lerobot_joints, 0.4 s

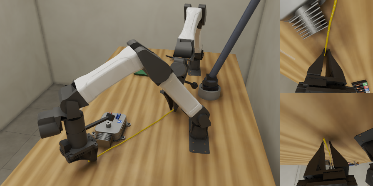R joints 79 33 88 35 100 20, 159 156 14, 24 37 -90, -84 54 0, 19. L joints -30 39 77 64 90 19, 407 482 12, 0 -1 -100, -75 66 -1, 10. Camera 156 1041 605, 14 -85 -51, -99 -16 -1
{"right_j1.pos": 79.4, "right_j2.pos": 32.8, "right_j3.pos": 87.9, "right_j4.pos": 35.2, "right_j5.pos": 99.6, "right_j6.pos": 20.3, "right_grip.pos": 25, "left_j1.pos": -29.9, "left_j2.pos": 39.2, "left_j3.pos": 76.8, "left_j4.pos": 64.0, "left_j5.pos": 89.6, "left_j6.pos": 18.5, "left_grip.pos": 13}

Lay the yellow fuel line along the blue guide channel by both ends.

{"right_j1.pos": 79.5, "right_j2.pos": 32.5, "right_j3.pos": 88.6, "right_j4.pos": 34.1, "right_j5.pos": 99.9, "right_j6.pos": 20.3, "right_grip.pos": 0, "left_j1.pos": -30.3, "left_j2.pos": 39.0, "left_j3.pos": 77.1, "left_j4.pos": 63.9, "left_j5.pos": 89.6, "left_j6.pos": 18.5, "left_grip.pos": 0}
